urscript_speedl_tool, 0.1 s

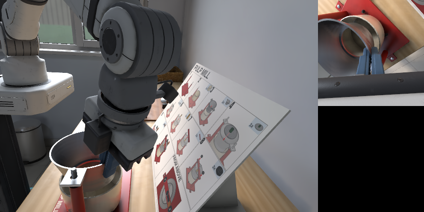R -77 218 258, -26 94 22, 72 34 -60, 2. Base. Camera 1202, 2 36 93, 100 -6 0

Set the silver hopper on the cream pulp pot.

speedl(in_tool([0.015, -0.006, 0.015, 0.00, 0.00, 0.00]), a=5)
rq_move(255)
set_base([0.000, 0.000, 0.00])
